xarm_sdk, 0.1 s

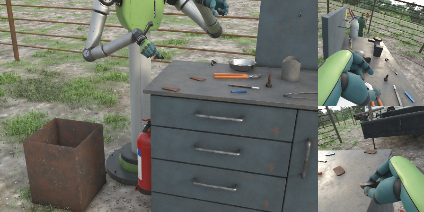R 461 -44 959, 57 56 -60, 79 -58 20, 0, tips 15 39 124, 16 55 126, 6 45 63, -10 43 56, -22 42 51. L 589 249 1181, 78 -25 -58, -43 -88 -20, 18, tips 15 -23 124, 15 -70 125, 7 -43 74, -10 -40 66, -21 -39 59. Camera 2200 -747 1409, -86 35 -37, 37 93 0
right.set_servo_cartesian([461.2, -43.9, 959.1, 161.6, -50.7, 67.9])
right.set_gripper_position(0)
right.move_thumb(15.1, 39.5, 123.9)
right.move_index(16.2, 54.9, 125.8)
right.move_middle(6.4, 44.7, 62.6)
right.move_ring(-10.2, 43.3, 55.8)
right.move_little(-21.9, 41.6, 50.9)
left.set_servo_cartesian([589.0, 248.8, 1180.8, -160.8, -52.3, -41.7])
left.set_gripper_position(162)
left.move_thumb(14.8, -23.5, 123.8)
left.move_index(15.3, -70.2, 125.4)
left.move_middle(6.6, -43.3, 73.9)
left.move_ring(-9.8, -40.4, 65.9)
left.move_little(-21.0, -39.4, 59.2)

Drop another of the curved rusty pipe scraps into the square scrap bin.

right.set_servo_cartesian([446.8, -94.9, 947.6, 161.6, -50.1, 61.4])
right.move_thumb(17.3, 50.4, 120.0)
right.move_index(18.2, 43.6, 121.7)
right.move_middle(6.4, 44.5, 63.3)
right.move_ring(-10.3, 43.0, 55.8)
right.move_little(-21.3, 40.8, 51.6)
left.set_servo_cartesian([588.9, 248.6, 1180.9, -160.8, -52.2, -41.7])
left.move_thumb(14.9, -23.4, 123.9)
left.move_index(14.7, -69.5, 125.3)
left.move_middle(6.5, -43.3, 74.1)
left.move_little(-20.7, -39.4, 59.3)
